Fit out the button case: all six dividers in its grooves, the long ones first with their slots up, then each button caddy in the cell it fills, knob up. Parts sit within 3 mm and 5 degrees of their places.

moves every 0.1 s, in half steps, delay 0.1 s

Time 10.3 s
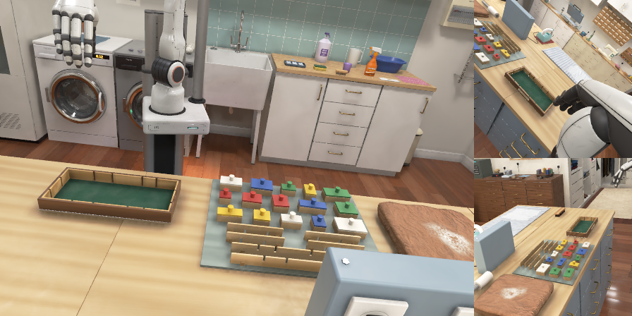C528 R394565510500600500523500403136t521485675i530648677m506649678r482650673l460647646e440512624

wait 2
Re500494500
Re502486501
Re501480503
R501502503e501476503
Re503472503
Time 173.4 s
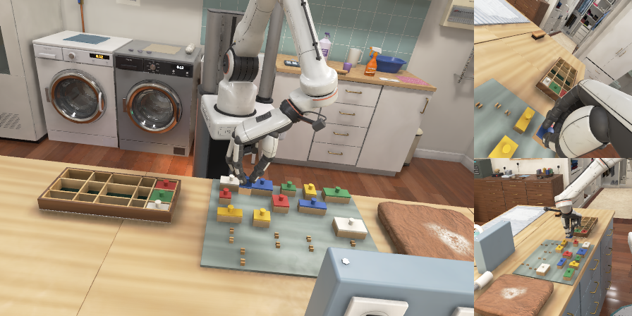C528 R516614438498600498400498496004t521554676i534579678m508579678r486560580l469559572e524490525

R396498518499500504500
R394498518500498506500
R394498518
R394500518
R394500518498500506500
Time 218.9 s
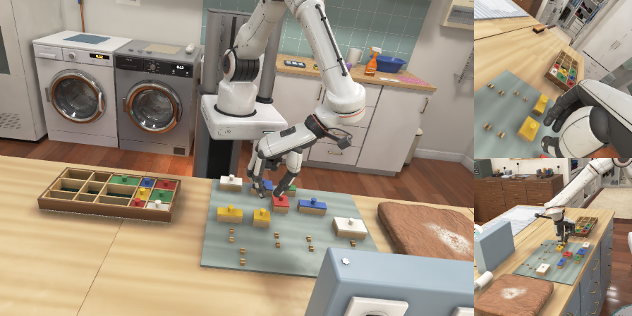C528 R546619430499600499400499504017t521547676i534586678m509586678r486558593l469555585e538500512

R603500484
R603500484501498496500
R603502484
R602500483499498497500
R600500482499496497500
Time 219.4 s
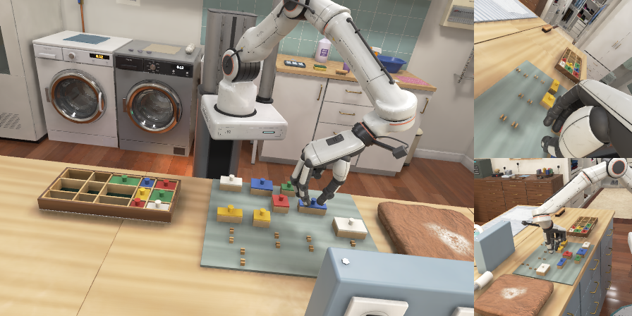C528 R574619426499600499400499503017t521547676i534586678m509586678r486558593l469555585e551511507

R597502484
R588504487
R572508489
R549516492
R529522496
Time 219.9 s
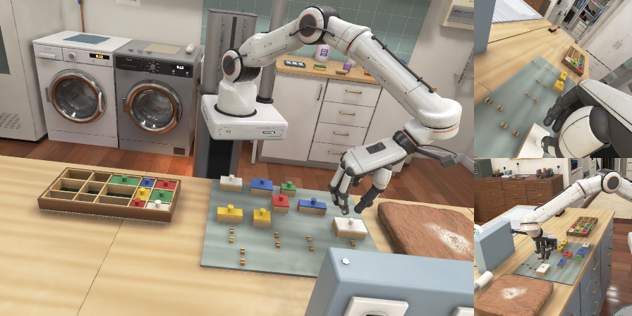C528 R593621423499600499400499502017t521547676i534586678m509586678r486558593l469555585e563525503

R511516498
R502504501499498497500
hold
hold
hold
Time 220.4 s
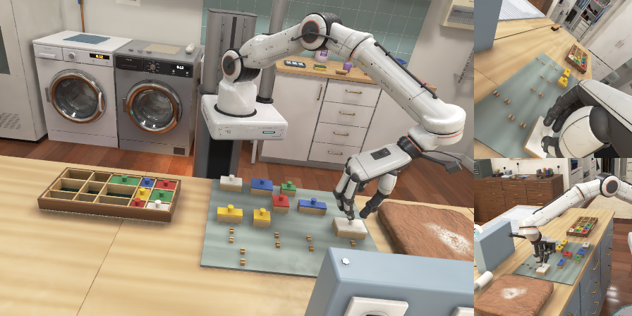C528 R595624423500600499400500501017t521547676i534586678m509586678r486558593l469555585e564527502

hold
R494498500
hold
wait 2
R497504503
R496510505
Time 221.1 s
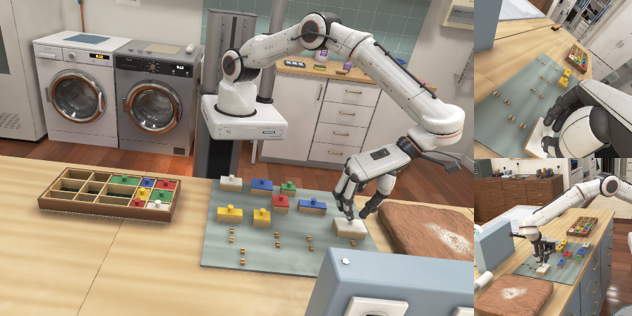C528 R594624422500600499400500501017t521547676i534586678m509586678r486558593l469555585e563526502

R499516504
R499520502
R497520501
R497514501
R497504501
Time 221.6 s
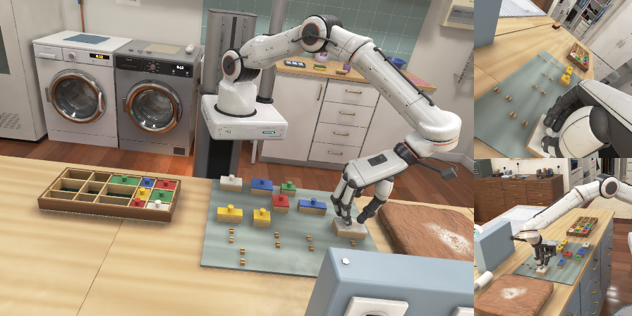C528 R594629423500600499400500501017t521547676i534586678m509586678r486558593l469555585e564529502

hold
Rt501500500
hold
Rt501502500i500496500m500497500
Rt500504500i500494500m500495500
Rt500504500i500494500m500495500
Rt500504500i500493499m500495500
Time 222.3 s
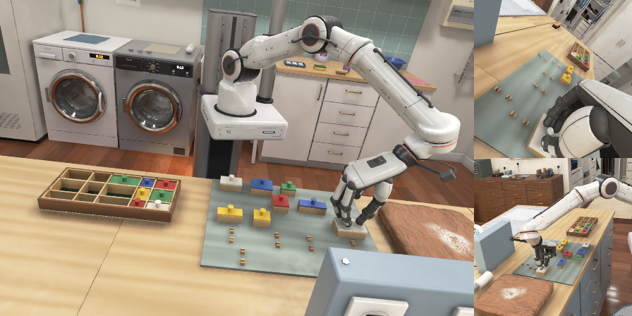C528 R594629423500600499400500501011t521550676i534582679m509582678r486558593l469555585e564528502

Rt500504500i500493499m500495500
Rt500501500i499498500m500499500
Rt501507498i498497499m500497498r500500499l501500498
Rt501514495i498494497m500495496r500500496l501501496
R497496503t502518494i498492496m500492496
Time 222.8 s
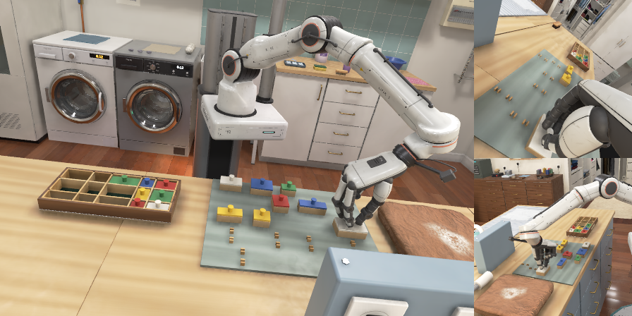C528 R594629423500600499400500501006t521552676i534578678m509579678r486558592l470556583e564528502

R497480503t502516494r500500496l501501496
R496456501t501516495i498491497m499491497r500500496l501501497
R482436502r500500496l501501497
R463430504r500501496l500501497
R430446507m500492496r500501496l500501497
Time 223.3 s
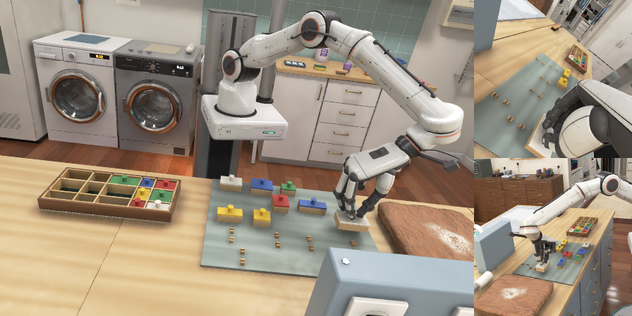C528 R591617423501600499400501501004t522553676i534578678m508578678r486558586l470558577e560521504

R403472510
R388490511r499501496l500501497
R388496511
R387498513
R388498511r500502498l500501498
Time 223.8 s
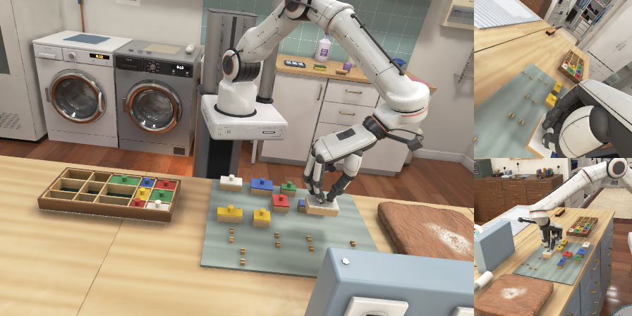C528 R565614425501600499400501500004t522553676i534577678m509578678r486559581l469559573e545505510

R386496510
R388498511
R388498511499500502500
R386498510
R388498511
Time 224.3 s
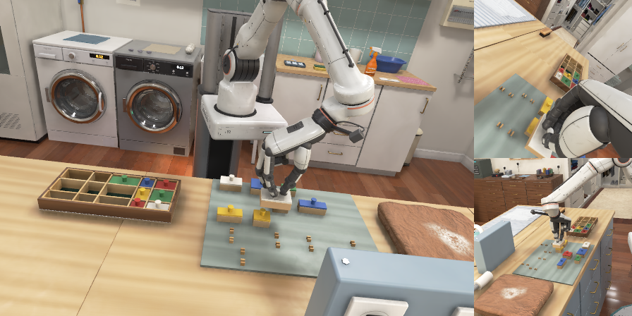C528 R532614427502600499400502500004t522553676i534577678m509578678r486561579l469560572e531496515

R388498511
R388498511
R390498512
R388498511
R388498511
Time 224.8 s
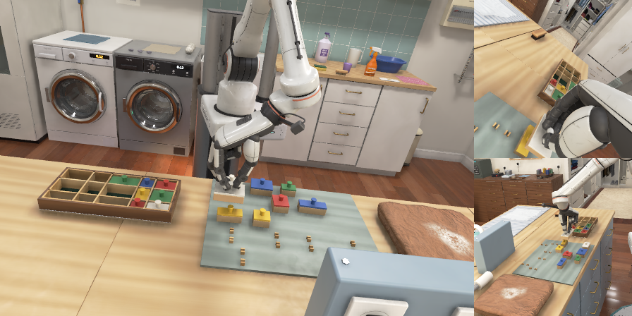C528 R501614429502600499400502500004t522553676i534577678m509578678r486561579l469560572e519492520

R388498509497502501500
R390498510
R390498512
R388498511499500504500
R388498509
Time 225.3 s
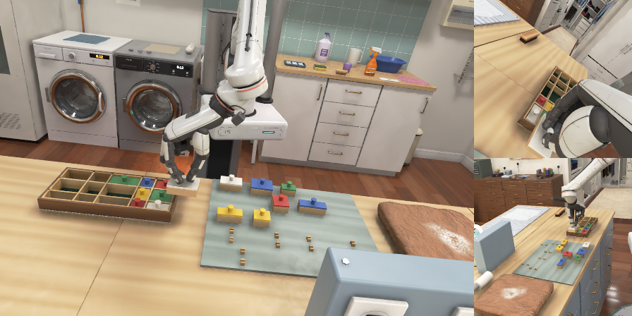C528 R474614431502600498400502501004t522553676i534577678m509578678r486561579l469560572e509490522

R390498510
R393498509
R397498508
R411506506
R430514505
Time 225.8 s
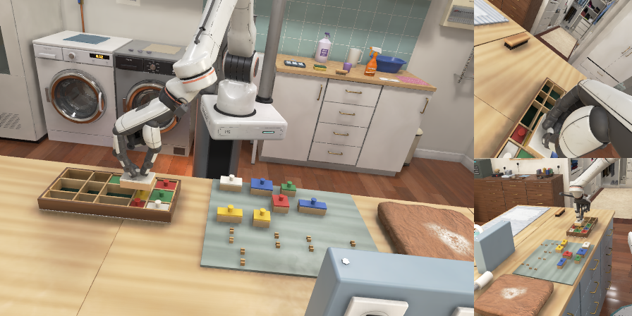C528 R445614433502600498400502500004t522553676i534577678m509578678r486561579l469560572e500492521

R458522504
R482528502
R496518501
hold
hold
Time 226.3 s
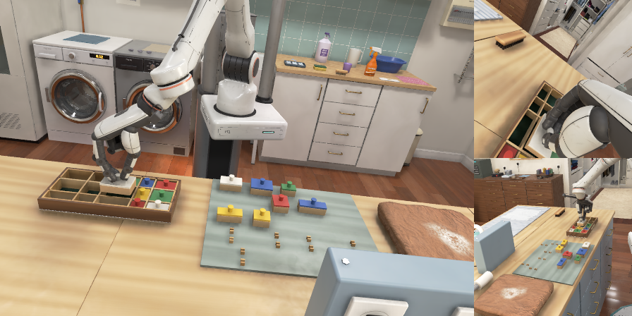C528 R436620434501600498400501501004t522553676i534577678m509578678r486561579l469560572e497494518

hold
hold
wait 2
R504500501
hold
hold
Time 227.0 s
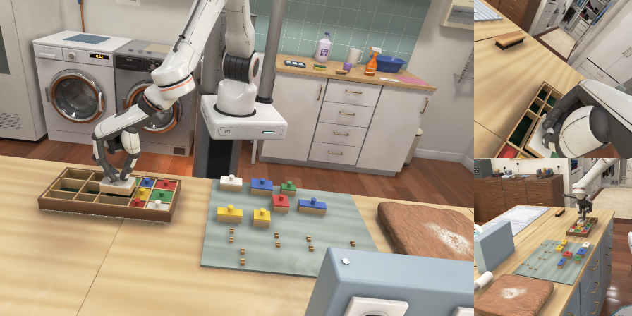C528 R437620434501600498400501501004t522553676i534577678m509578678r486561579l469560572e497494518

hold
R499498504498498499500
R497500503497494497500
R497502503497494497500
R499504504
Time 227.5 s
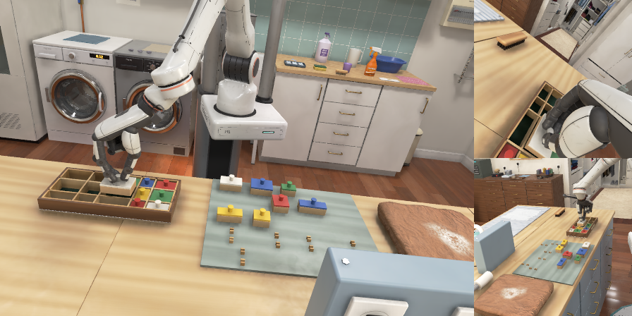C528 R436621434502600496400502498004t522553676i534577678m509578678r486561579l469560572e497493519

R501508503
R502508501
R501508503
R501508503
R501508503
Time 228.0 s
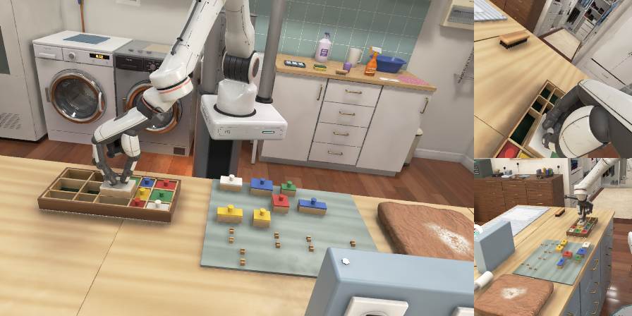C528 R436623434502600496400502497004t522553676i534577678m509578678r486561579l469560572e496494518

R501508503
R499508502
R499508502t501517494i498493497
R502508501
R501508503
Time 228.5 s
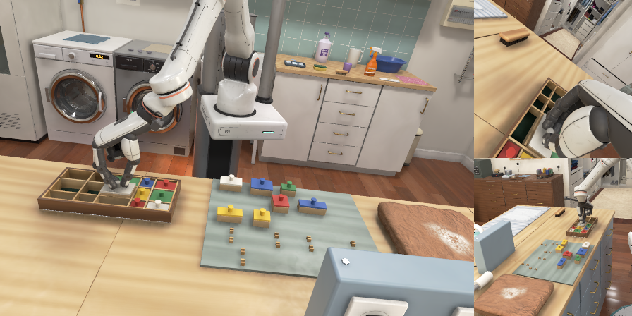C528 R436626434502600496400502498004t522553676i534578678m509578678r486561579l469560572e496495516

R501508503
R501508503
R501508503
R501508503
R499506502
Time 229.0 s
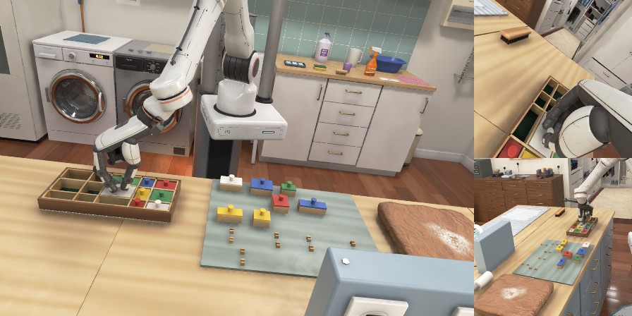C528 R436629434502600496400502497004t522553676i534578678m509578678r486561579l469560572e495496515

hold
hold
R501498503
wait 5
Rt500509497i499496499m500496498
Rt500501500i500499500m500499500
Rt500499500i500501500m500501500
Rt500498500i500502500m500502500
Rt500498500i500502500m500502500
Rt500498500i500503500m500503500
Rt500497500i500504500m500504500
